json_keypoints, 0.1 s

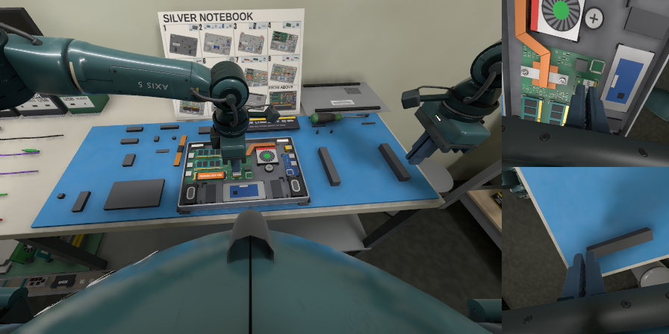R 402 -364 101, 0 0 -100, 100 -5 0, 4. L 417 36 53, 0 0 -100, -100 -9 0, 4. Base. Head 0 52. Camera 105 0 440, 62 0 -78, 0 -100 0
{"right": {"points": [401.9, -365.0, 220.6, 390.1, -363.9, 100.6, 413.7, -365.0, 100.6]}, "left": {"points": [416.5, 36.4, 173.3, 405.2, 35.3, 53.3, 428.8, 37.3, 53.4]}, "base": [0.0, 0.0, 0.000], "head": [-0.002, 0.899]}

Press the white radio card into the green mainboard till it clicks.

{"right": {"points": [402.0, -365.0, 220.6, 388.6, -363.8, 100.6, 415.4, -365.1, 100.6]}, "left": {"points": [416.5, 36.4, 163.3, 403.7, 35.0, 43.3, 430.4, 37.5, 43.4]}, "base": [0.0, 0.1, 0.000]}
